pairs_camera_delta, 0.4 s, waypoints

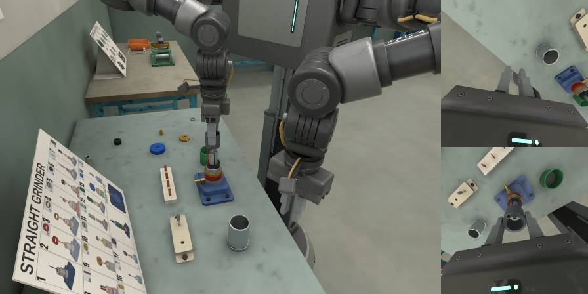R -21 -31 786, -1 83 55, 11 -55 83, 43. L 147 134 573, -2 83 55, -72 -39 57, 17. Base. Camera 607, 2 -83 -55

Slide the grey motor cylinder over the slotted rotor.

R: position x=+1 y=+7 z=+5 rotation rx=-0.1 ry=-0.1 rz=+0.0 grip=-4 | L: position x=+2 y=-1 z=+0 rotation rx=+0.0 ry=-0.3 rz=-0.1 | base forward=+0 left=+0 turn_left=+0.1
